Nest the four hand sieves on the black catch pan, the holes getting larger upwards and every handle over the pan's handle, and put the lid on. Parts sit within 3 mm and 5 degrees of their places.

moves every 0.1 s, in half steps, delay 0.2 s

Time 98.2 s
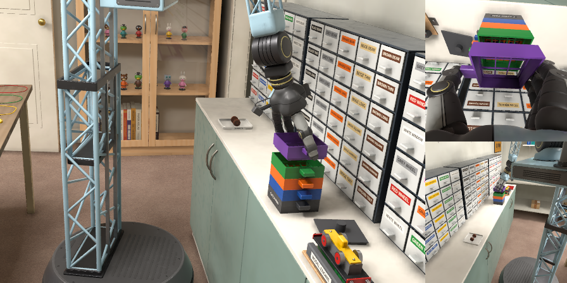C520 R569620579540591508480500598141t500417677i530582679m500581679r470581679e507449599

R500514500
R498512496
R499512499
R500508500t500513503m500492502
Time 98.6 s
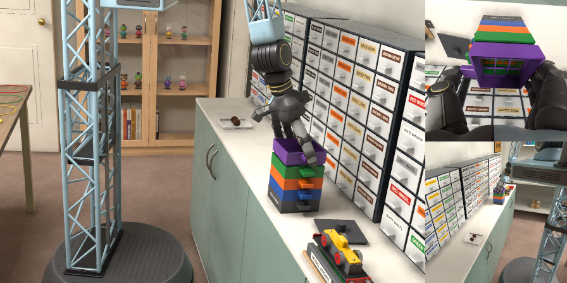C520 R569624579539592508481500598141t500417677i530582679m500581679r470581679e508452597

hold
hold
hold
R500500500t500512503i500496501m500494502r500495501
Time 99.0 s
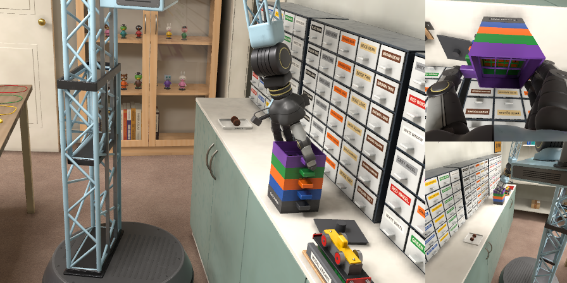C520 R569625578539592508481500598142t500416677i530582679m500581679r470581679e508453597

Rt500506503i500509498m500498502r500505499
Rt500503502i500518494m500503500r500521494
Rt500492499i500535483m500506499r500532487
Ri500529484m500506499r500535480
Ri500523485r500518488
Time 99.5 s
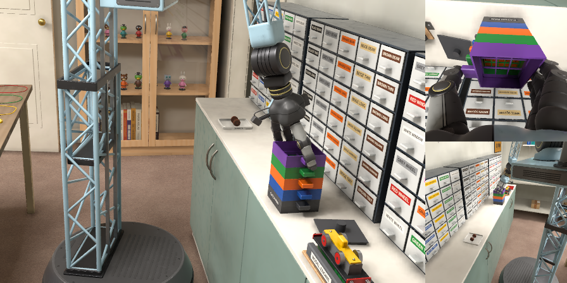C520 R569625578539592508481500598150t500413677i530608669m500587679r470608670e507453597

Rt500496499i500510492r500511491
Ri500506495r500506495
hold
R500492500
